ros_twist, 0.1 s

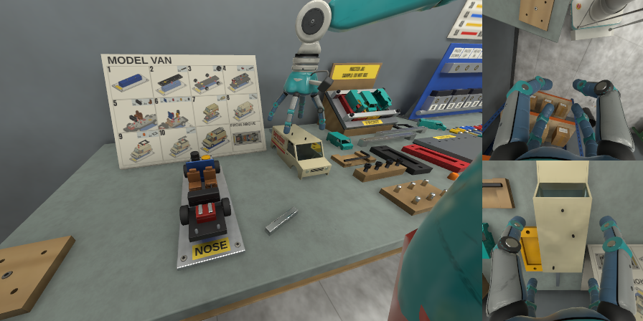R 386 -466 103, 0 0 -100, 95 33 0, 126, tips 0 -73 123, 73 0 123, 0 73 123, -73 0 123. L 353 279 240, 0 0 -100, -78 -62 0, 44, tips 0 29 123, 29 0 123, 0 -28 123, -29 0 123. Base. Head -41 32. Camera 144 -58 252, 64 -55 -53, -65 -76 0

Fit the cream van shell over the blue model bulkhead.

right_twist: {linear: {x: -0.002, y: -0.002, z: -0.072}, angular: {x: 0.00, y: 0.00, z: -0.04}}
right_gripper: {position: 0.126}
right_thumb: {thumb_x: 0.000, thumb_y: 0.000, thumb_z: 0.000}
right_index: {index_x: 0.000, index_y: 0.000, index_z: 0.000}
right_middle: {middle_x: 0.000, middle_y: 0.000, middle_z: 0.000}
right_ring: {ring_x: 0.000, ring_y: 0.000, ring_z: 0.000}
left_twist: {linear: {x: 0.000, y: 0.000, z: 0.000}, angular: {x: 0.00, y: 0.00, z: 0.00}}
left_gripper: {position: 0.044}
left_thumb: {thumb_x: 0.000, thumb_y: 0.000, thumb_z: 0.000}
left_index: {index_x: 0.000, index_y: 0.000, index_z: 0.000}
left_middle: {middle_x: 0.000, middle_y: 0.000, middle_z: 0.000}
left_ring: {ring_x: 0.000, ring_y: 0.000, ring_z: 0.000}
cmd_vel: {linear: {x: 0.000, y: 0.000}, angular: {z: 0.00}}
head: {pan: 0.00, tilt: 0.00}
